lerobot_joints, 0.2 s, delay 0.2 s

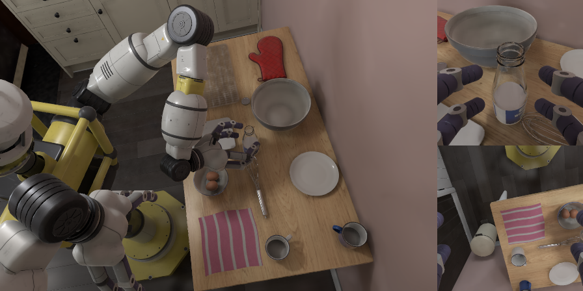R joints 145 28 -99 99 -40 99 149, 468 -131 1255, 0 0 -100, -21 98 0, 202, tips 29 -117 235, 29 116 235, -29 116 235, -29 -116 235. L joints 122 23 -130 133 -114 108 63, 622 378 896, 57 67 -47, 76 -65 0, 85, tips 29 56 234, 29 -55 234, -29 -55 234, -29 55 234. Torso joints 491. Camera 814 -168 2014, -23 40 -89, 96 25 -14
{"right_j1.pos": 144.9, "right_j2.pos": 27.5, "right_j3.pos": -99.4, "right_j4.pos": 98.8, "right_j5.pos": -40.1, "right_j6.pos": 99.3, "right_j7.pos": 149.2, "right_grip.pos": 100, "right_thumb_x.pos": 29.5, "right_thumb_y.pos": -116.6, "right_thumb_z.pos": 234.6, "right_index_x.pos": 29.5, "right_index_y.pos": 116.4, "right_index_z.pos": 234.7, "right_middle_x.pos": -29.5, "right_middle_y.pos": 116.4, "right_middle_z.pos": 234.7, "right_ring_x.pos": -29.5, "right_ring_y.pos": -116.4, "right_ring_z.pos": 234.7, "left_j1.pos": 121.7, "left_j2.pos": 23.2, "left_j3.pos": -129.5, "left_j4.pos": 133.3, "left_j5.pos": -114.0, "left_j6.pos": 107.6, "left_j7.pos": 63.4, "left_grip.pos": 42, "left_thumb_x.pos": 29.5, "left_thumb_y.pos": 56.0, "left_thumb_z.pos": 233.9, "left_index_x.pos": 29.5, "left_index_y.pos": -55.1, "left_index_z.pos": 234.3, "left_middle_x.pos": -29.5, "left_middle_y.pos": -55.1, "left_middle_z.pos": 234.3, "left_ring_x.pos": -29.5, "left_ring_y.pos": 54.8, "left_ring_z.pos": 234.2, "t1.pos": 491.0}

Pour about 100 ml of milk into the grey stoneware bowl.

{"right_j1.pos": 145.0, "right_j2.pos": 27.6, "right_j3.pos": -99.4, "right_j4.pos": 98.9, "right_j5.pos": -40.0, "right_j6.pos": 99.2, "right_j7.pos": 149.2, "right_grip.pos": 100, "right_thumb_x.pos": 29.5, "right_thumb_y.pos": -116.6, "right_thumb_z.pos": 234.7, "right_index_x.pos": 29.5, "right_index_y.pos": 116.3, "right_index_z.pos": 234.7, "right_middle_x.pos": -29.5, "right_middle_y.pos": 116.3, "right_middle_z.pos": 234.7, "right_ring_x.pos": -29.5, "right_ring_y.pos": -116.3, "right_ring_z.pos": 234.7, "left_j1.pos": 120.0, "left_j2.pos": 22.8, "left_j3.pos": -133.1, "left_j4.pos": 132.1, "left_j5.pos": -118.2, "left_j6.pos": 107.4, "left_j7.pos": 64.4, "left_grip.pos": 44, "left_thumb_x.pos": 29.5, "left_thumb_y.pos": 57.0, "left_thumb_z.pos": 233.9, "left_index_x.pos": 29.5, "left_index_y.pos": -57.1, "left_index_z.pos": 234.3, "left_middle_x.pos": -29.5, "left_middle_y.pos": -57.1, "left_middle_z.pos": 234.3, "left_ring_x.pos": -29.5, "left_ring_y.pos": 56.8, "left_ring_z.pos": 234.2, "t1.pos": 491.2}
